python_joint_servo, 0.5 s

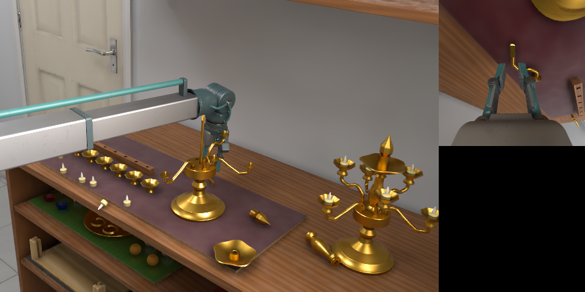R joints 8 90 291 291 6 -88 112, 1093 -133 58, 6 9 -99, -86 51 0, 24. Torso joints 615. Base. Camera 53 -962 721, 72 56 -41, 63 -77 7
arm.servo_j([0.148, 1.569, 0.291, 0.291, 0.098, -1.528, 1.954])
arm.gripper.move(0.024)
torso.move(0.615)
base.move(0.000, 0.000, 0.000)

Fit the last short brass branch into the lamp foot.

arm.servo_j([0.149, 1.540, 0.290, 0.290, 0.097, -1.497, 1.968])
